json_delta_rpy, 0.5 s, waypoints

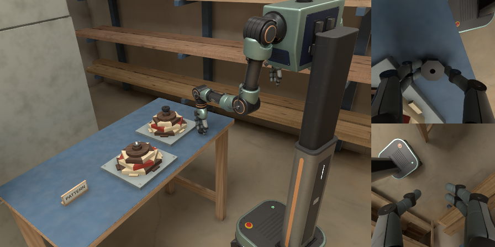R 361 -300 182, 0 0 -100, 86 -51 0, 48, tips 0 -33 146, 12 32 147, -12 32 147. L 429 241 22, 0 -1 -100, -96 28 0, 42, tips 0 30 146, 12 -29 147, -12 -29 147. Base. Camera -660 1133 883, 70 -50 -50, -61 -79 -6

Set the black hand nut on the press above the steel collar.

{"right": {"position": {"x": 0.1, "y": -0.1, "z": -0.1}, "rotation": {"roll": 0.1, "pitch": 0.2, "yaw": 0.0}, "thumb": {"thumb_x": 0.0, "thumb_y": 0.6, "thumb_z": 0.0}, "index": {"index_x": 0.0, "index_y": 0.2, "index_z": 0.1}, "middle": {"middle_x": 0.0, "middle_y": 0.5, "middle_z": 0.0}}, "left": {"position": {"x": -1.0, "y": 4.5, "z": 15.9}, "rotation": {"roll": 0.0, "pitch": 0.1, "yaw": 2.4}, "grip": 0.20, "thumb": {"thumb_x": 0.0, "thumb_y": -13.3, "thumb_z": -3.6}, "index": {"index_x": 0.0, "index_y": 10.4, "index_z": -2.1}, "middle": {"middle_x": 0.0, "middle_y": 9.4, "middle_z": -2.2}}, "base": {"forward": 0.0, "left": 0.2, "turn_left": 0.0}}
